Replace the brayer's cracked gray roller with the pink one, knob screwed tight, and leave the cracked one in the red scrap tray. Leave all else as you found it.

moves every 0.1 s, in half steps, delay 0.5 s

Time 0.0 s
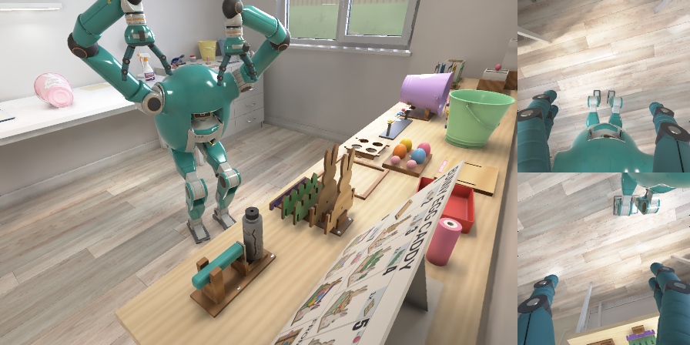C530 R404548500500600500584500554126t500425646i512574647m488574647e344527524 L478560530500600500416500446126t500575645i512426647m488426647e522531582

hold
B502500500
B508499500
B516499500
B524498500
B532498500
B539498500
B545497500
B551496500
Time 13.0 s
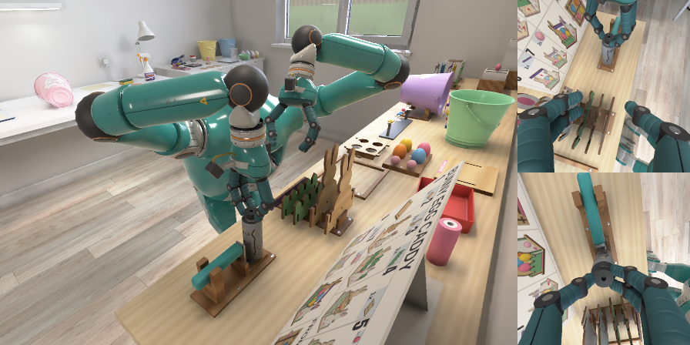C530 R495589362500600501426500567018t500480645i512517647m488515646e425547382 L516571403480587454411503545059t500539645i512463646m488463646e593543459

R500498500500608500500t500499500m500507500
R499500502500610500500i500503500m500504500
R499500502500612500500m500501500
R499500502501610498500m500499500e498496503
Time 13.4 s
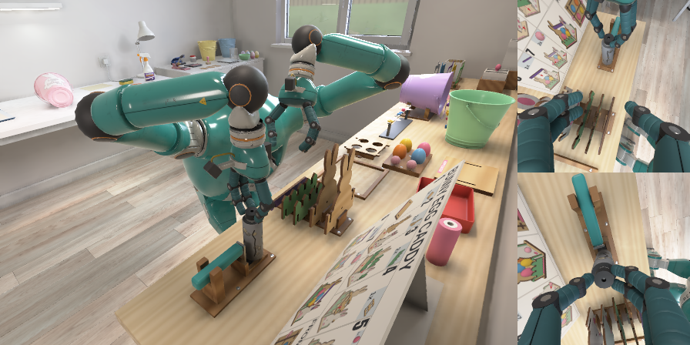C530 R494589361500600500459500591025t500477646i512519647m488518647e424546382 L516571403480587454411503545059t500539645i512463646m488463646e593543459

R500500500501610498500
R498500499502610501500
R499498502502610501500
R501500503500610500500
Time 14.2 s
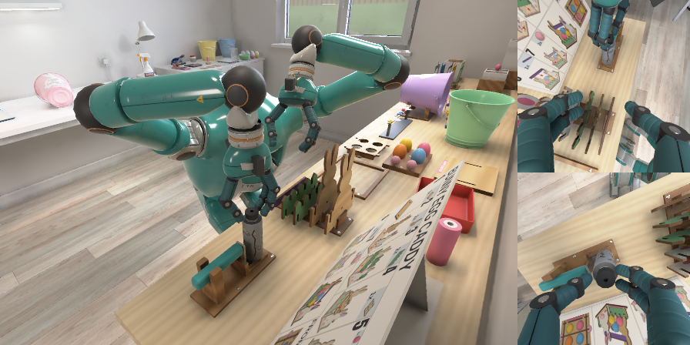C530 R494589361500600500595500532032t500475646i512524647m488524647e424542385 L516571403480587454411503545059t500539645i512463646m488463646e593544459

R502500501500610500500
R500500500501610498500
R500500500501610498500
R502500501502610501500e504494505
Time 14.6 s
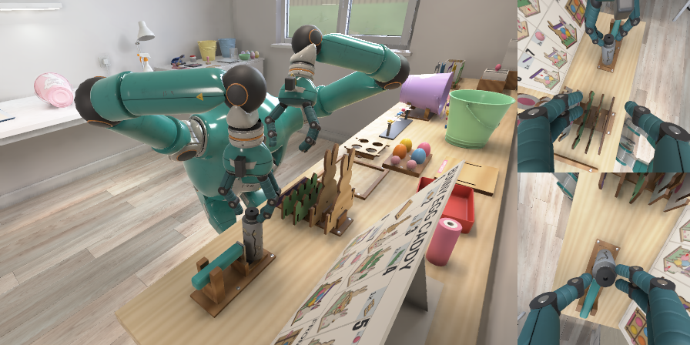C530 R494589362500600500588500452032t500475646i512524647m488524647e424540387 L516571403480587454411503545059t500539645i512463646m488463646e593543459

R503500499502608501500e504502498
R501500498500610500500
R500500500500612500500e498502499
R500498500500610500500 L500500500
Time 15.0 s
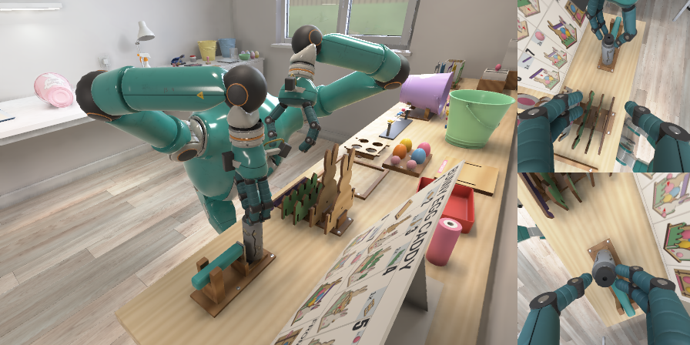C530 R494589362501600500513500401032t500475646i512524647m488524647e424537389 L516571403480587454411503545059t500539645i512463646m488463646e593543459

R499500497500610500500
R501500498500602500500t500504500i500495500m500496500e502490508
R502500501500564500500t500505500i500494500m500495500
R500500500500524500500t500505500m500495500
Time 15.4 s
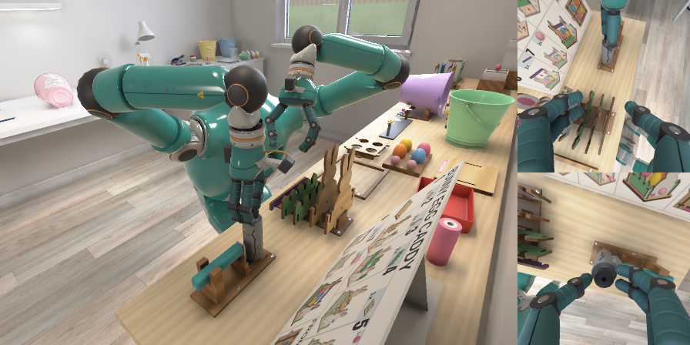C530 R494589362500600500444500417032t500475646i512524647m488524647e425537389 L516571403480587454411503545059t500539645i512463646m488463646e593543459

R500500500t500500499i500494500m500495500
Rt500499500i500494500m500495500
Ri500497500m500495500
Ri500500499m500494500
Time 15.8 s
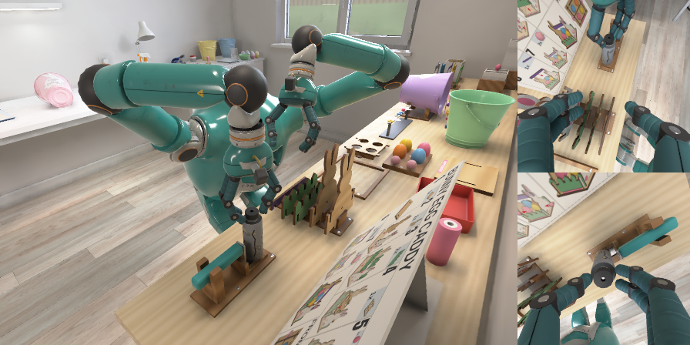C530 R494589362500600500402500479028t500477646i512522647m488522647e426535390 L516571403480587454411503545059t500539645i512463646m488463646e593543459

Rt500504499i500496499m500498499
Rt500509497i500493498m500496498
Rt500511496i500491497m500495497
R502502501m500494497
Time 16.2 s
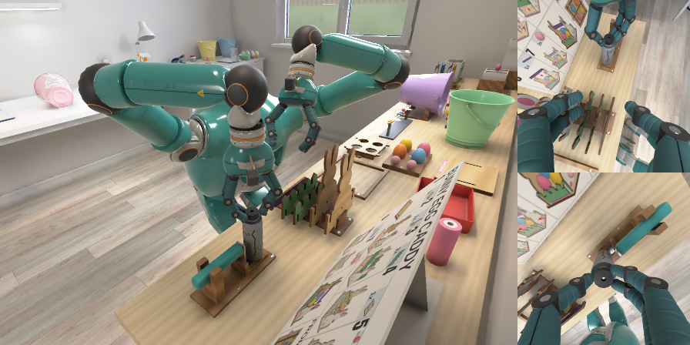C530 R494589362500600500401500484022t500477646i512517647m488515647e426535390 L516571403480587454411503545059t500539645i512463646m488463646e593543459

Ri500491497m500493498
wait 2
R500500500500484500500
R500500500500464500500
R500500500500434500500
R499500502500408500500
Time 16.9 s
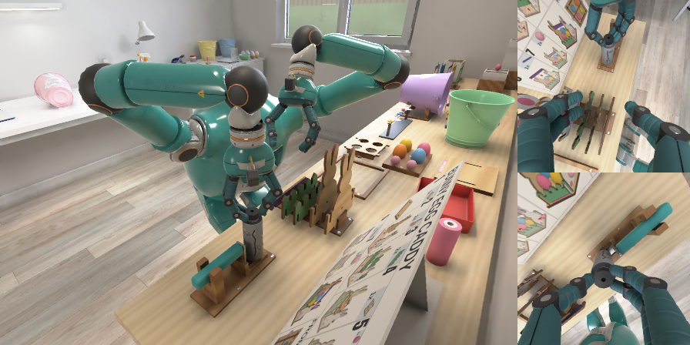C530 R495589362500600500401500484019t500479645i512516647m488515646e426535390 L516571403480587454411503545059t500539645i512463646m488463646e593543459

R499500502500398500500
R499500502500394500500
R499500502500392500500
R497500501500392500500
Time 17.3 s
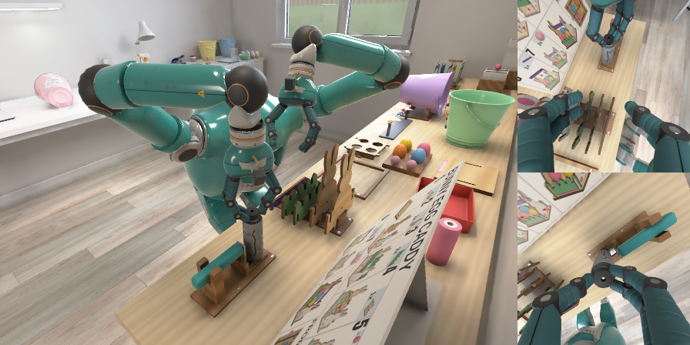C530 R494589362500600500410500457019t500479645i512516647m488515647e425536390 L516571403480587454411503545059t500539645i512463646m488463646e593543459

R498500499500392500500
R498500499500394500500e495518488
R498500499500394500500
R497502498500394500500
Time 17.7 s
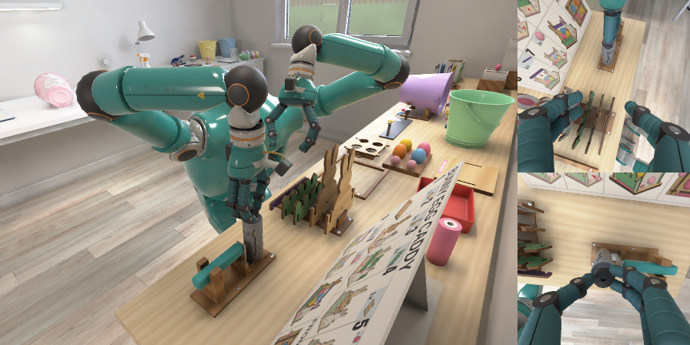C530 R494589362500600500477500403019t500479645i512516647m488515647e425538388 L516571403480587454411503545059t500539645i512463646m488463646e593543459

R498502499500394500500
R498500499500392500500
R498500496500392500500m500494498
R498500496500394500500
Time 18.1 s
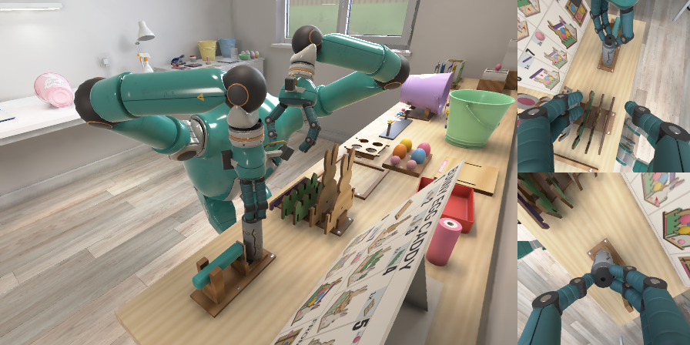C530 R494589362500600500554500416019t500479645i512516647m488515647e424541385 L516571403480587454411503545059t500539645i512463646m488463646e593544459

R498500496498394499500t500511497i500490497m500493497
R499502495498392499500t500512496i500488496m500492497e501512491
R499502495499392502500t500512496m500491496
R499502495499394502500i500487495m500490496
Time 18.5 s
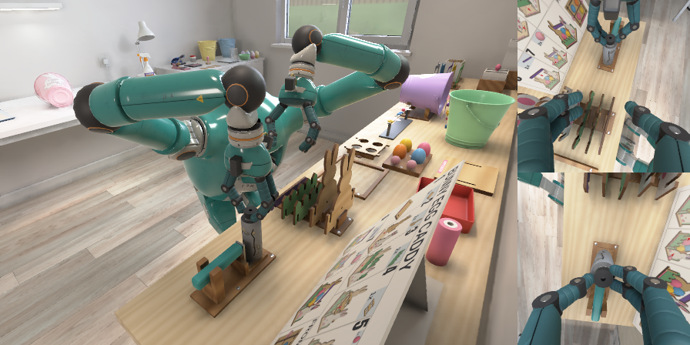C530 R494589362500600501596500472019t500479645i512516647m488515647e424543384 L516571403480587454411503545059t500539645i512463646m488463646e593543459

R499500495497394501500i500486495
R499500495498394499500e502512492
R500502496500394500500
R500502496499394502500
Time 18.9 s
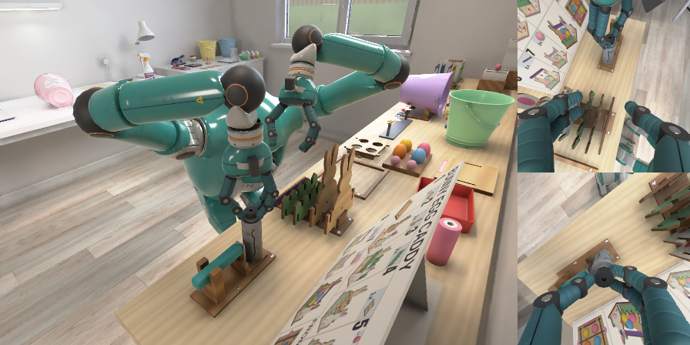C530 R494589362500600501587499550019t500480645i512517647m488515647e424545383 L516571403480587454411503545059t500539645i512463646m488463646e593543459

R499502497497392501500
R499502497498392499500
R499502497498394499500
R499502497498402499500t500508497i500490496m500492497e501510494
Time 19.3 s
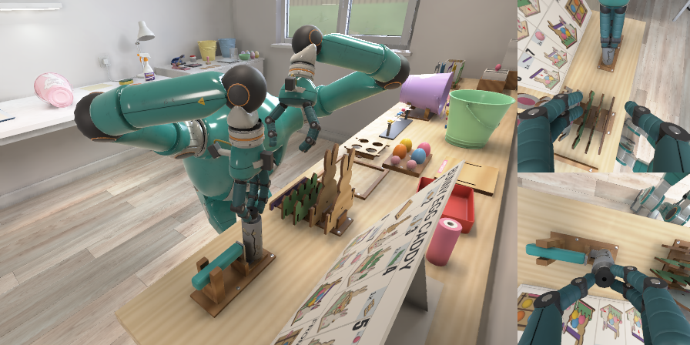C530 R494589361500600501515499599019t500481645i512517647m488516646e424547382 L516571403480587454411503545059t500539645i512463646m488463646e593543459

R499502497500440500500t500503499i500497499m500497499
R499502497500488500500t500499500i500501500m500501500
R499500497499544502500t500499500i500503500m500503500
R498500496499588502500t500498500i500504500m500504500
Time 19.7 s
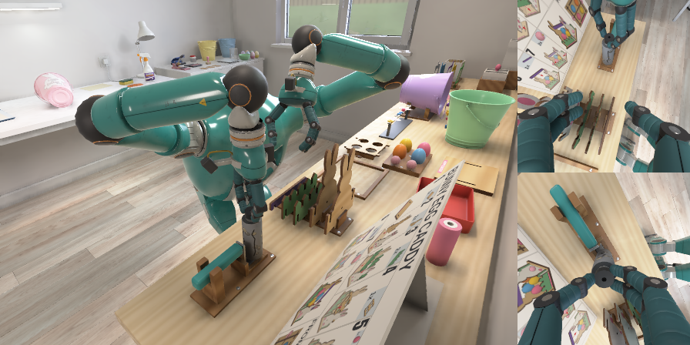C530 R495589362500600501446500584019t500480645i512516647m488515646e425548381 L516571403480587454411503545059t500539645i512463646m488463646e593543459

R498500499500608500500t500496500i500505500m500504500e496496502
R499500502501610498500t500496500i500506500m500506500
R500502500500610500500t500498500
R500500500500610500500m500503500
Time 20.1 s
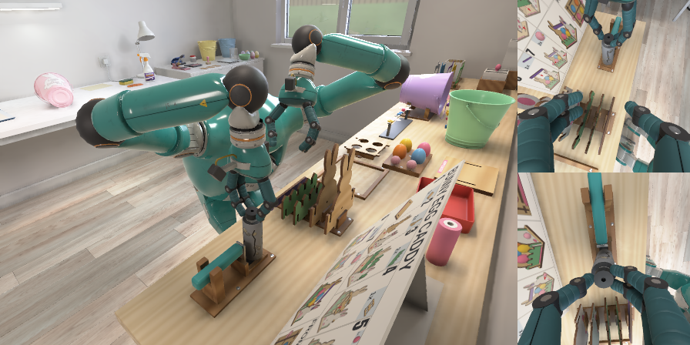C530 R494589361500600501436499577022t500478645i512517647m488517647e425549381 L516571403480587454411503545059t500539645i512463646m488463646e593543459

R499500502500612500500i500501500
R497500501500612500500e498496503
R500500500502610501500
R500500500503610499500
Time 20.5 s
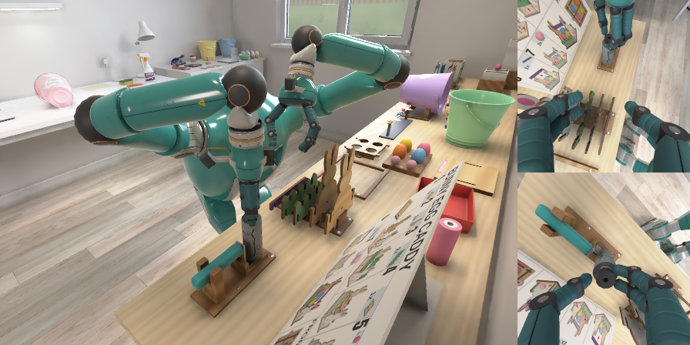C530 R494589361500600500523500597032t500474645i512524647m488524647e424547381 L516571403480587454411503545059t500539645i512463646m488463646e593543459

R499498502500610500500
R499500502500610500500
R502500501500608500500e500494504
R502500501500610500500
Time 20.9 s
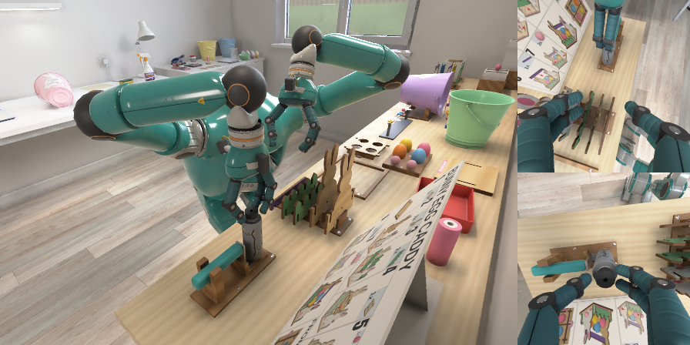C530 R494589361500600500588500548033t500474645i512524647m488524647e424546383 L516571403480587454411503545059t500539645i512463646m488463646e593543459

R499500502500612500500
R499500502501610498500
R502500501501610498500
R502500501502610501500e504492505
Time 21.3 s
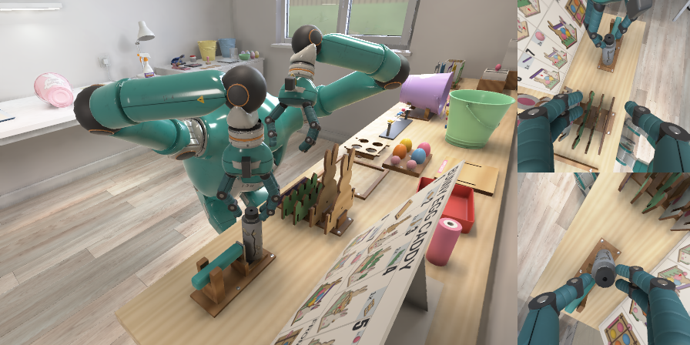C530 R494589362500600500597500477033t500474645i512524647m488524647e424543384 L516571403480587454411503545059t500539645i512463646m488463646e593543459

R502500501502610501500
R501500498500610500500
R501500498500610500500
R502500501500610500500e502490508
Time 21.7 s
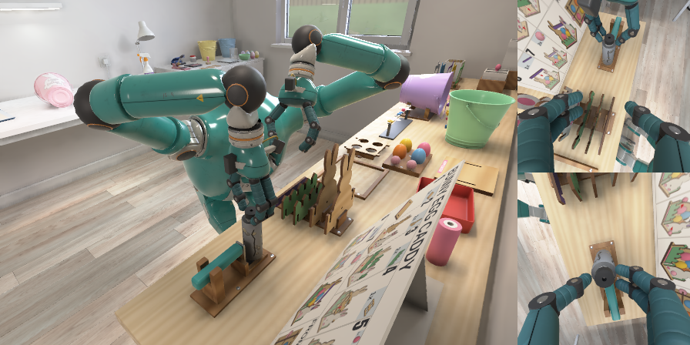C530 R494589362500600500539500408033t500474645i512524647m488524647e424541386 L516571403480587454411503545059t500539645i512463646m488463646e593543459

R502500501500610500500
R501500498500610500500
R501498498500610500500
R500500500500602500500t500504500i500495500m500496500
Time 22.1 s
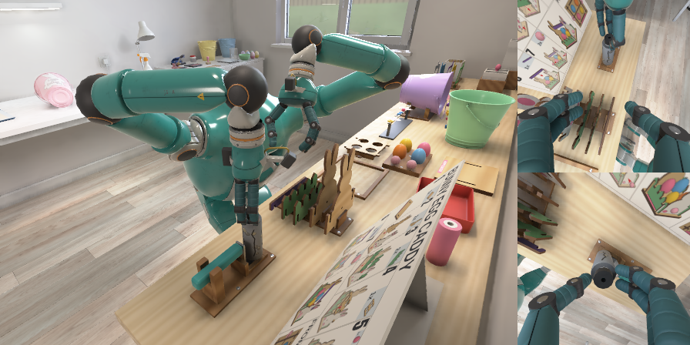C530 R494589362500600500467500406033t500474645i512524647m488524647e425538388 L516571403480587454411503545059t500539645i512463646m488463646e593543459

R500500500500564500500t500505500m500495500
R500500500500524500500i500494500m500495500
Rt500505500i500494500m500495500
R500500500t500505500i500494500m500495500
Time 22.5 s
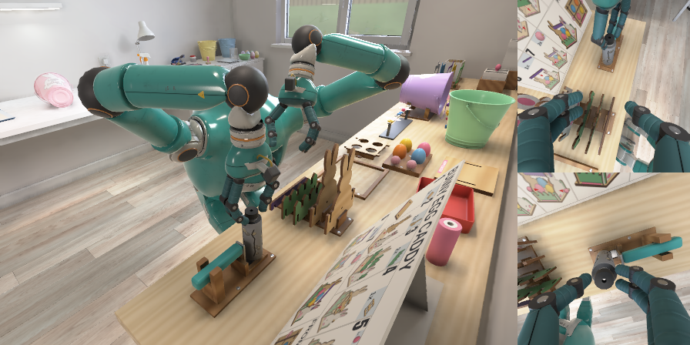C530 R495589362500600500408500461033t500474645i512524647m488524647e426535390 L516571403480587454411503545059t500539645i512463646m488463646e593544459

R500500500500500500500t500499500i500497500m500499500
Rt500504498i500496498m500496498
R500500500500498500500t500509496i500493497m500493497
R500500500500484500500t500512496i500492497m500492497
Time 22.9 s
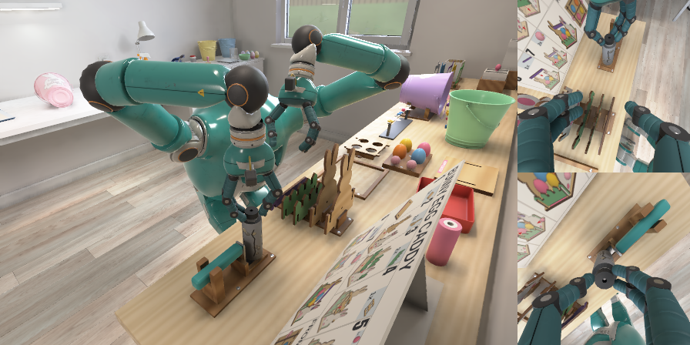C530 R495589362500600500401500489022t500480646i512518647m488519647e426534391 L516571403480587454411503545059t500539645i512463646m488463646e593543459

R500500500500466500500t500509497i500494498m500494498e496510491
R501500503500434500500
R499500502500408500500i500493497
R498500503500396500500t500509497m500493498
R498498503500392500500
R498500503500392500500i500493498
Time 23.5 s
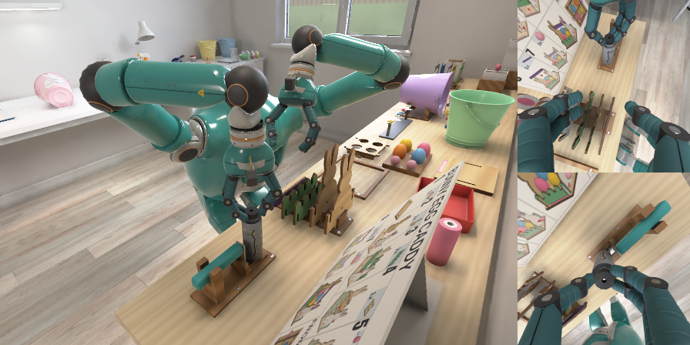C530 R495589362500600500402500481019t500481645i512516647m488518646e426535390 L516571403480587454411503545059t500539645i512463646m488463646e593543459

R499500502500392500500
R497500501500392500500
R497500501498392499500e493518489
R496500500498392499500
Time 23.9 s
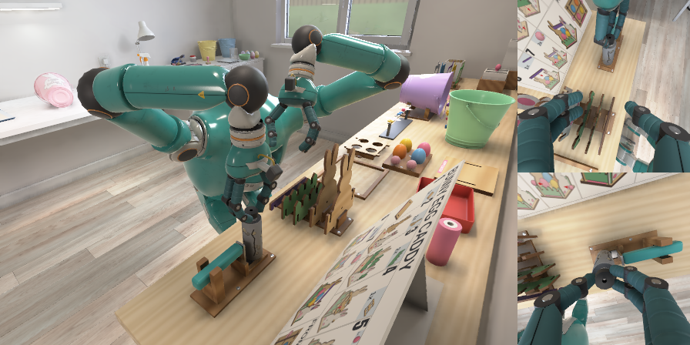C530 R494589362500600500436500423019t500481645i512516646m488518646e425538388 L516571403480587454411503545059t500539645i512463646m488463646e593543459

R496500500500392500500
R497500498500392500500t500510496i500492497
R498500496500392500500t500512496i500491497m500492497
R496500495499394502500m500491497
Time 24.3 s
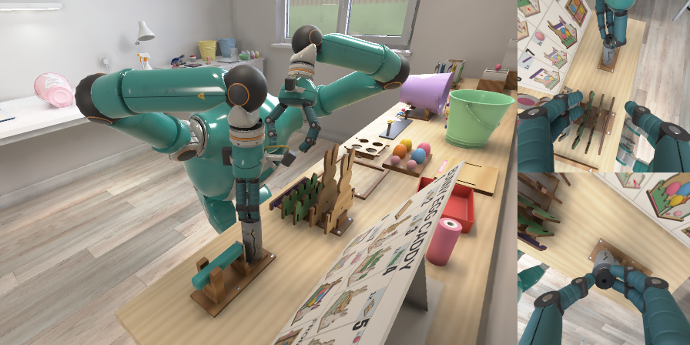C530 R494589363500600500523500403019t500481645i512517646m488518646e424540386 L516571403480587454411503545059t500539645i512463646m488463646e593544459

R496500495499394502500i500490497
R496500495500392500500e499514490
R497500494500392500500
R499500495498392499500
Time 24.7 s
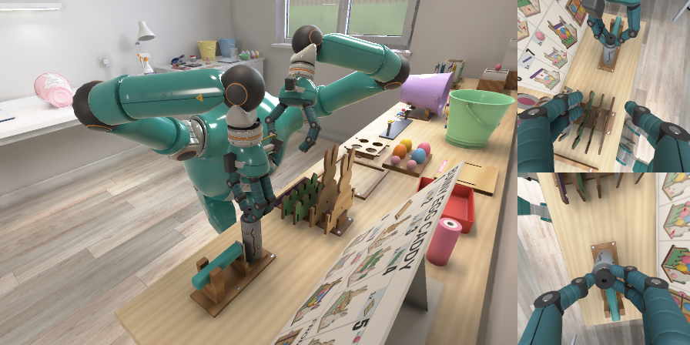C530 R494589363501600500587500450019t500481645i512517646m488517646e423543385 L516571403480587454411503545059t500539645i512463646m488463646e593544459

R499500495497392501500
R499500495499394502500
R500502496499394502500
R500502496498394499500e502512492
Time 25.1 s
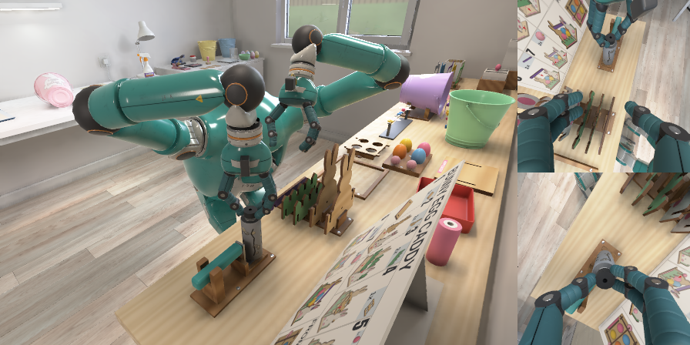C530 R493589362500600501596499529018t500482645i512517647m488518646e423545383 L516571403480587454411503545059t500539645i512463646m488463646e593543459

R500500496498392499500
R502500497499392502500
R502502497499392502500
R503502499498392499500
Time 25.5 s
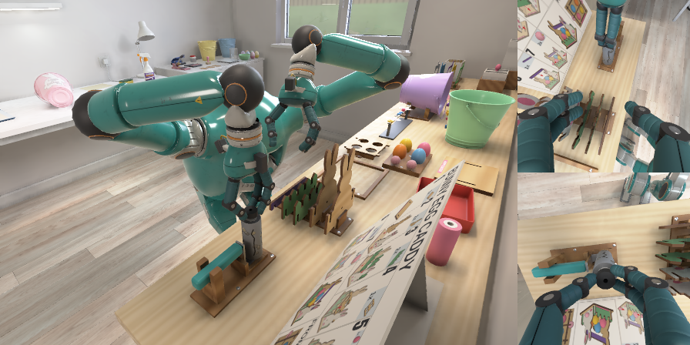C530 R493589362500600501554499584018t500482645i512517647m488519647e423546382 L516571403480587454411503545059t500539645i512463646m488463646e593543459

R503500499498400499500t500508497i500492497m500492497e504510493
R503500499500438500500t500503499i500497499m500497499
R500500500500486500500t500499500i500501500m500501500
R500500500500540500500t500498500i500503500m500503500
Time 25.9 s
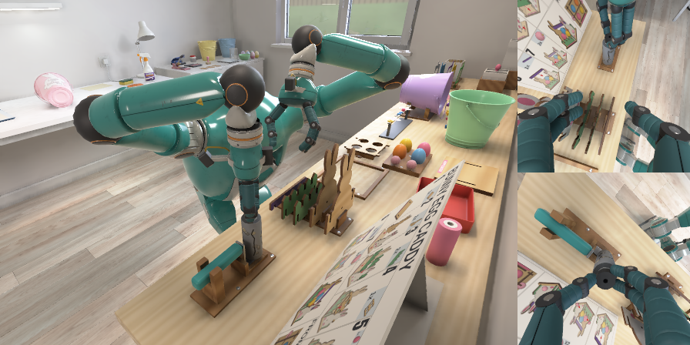C530 R494589361500600500476500597018t500482645i512517647m488519647e424548381 L516571403480587454411503545059t500539645i512463646m488463646e593543459

R498500499500582500500t500497500i500504500m500504500
R499500502500600500500t500496500i500505500m500504500
R499500502500602500500t500496500i500505500m500504500
R500500500502602501500m500501500e501496503
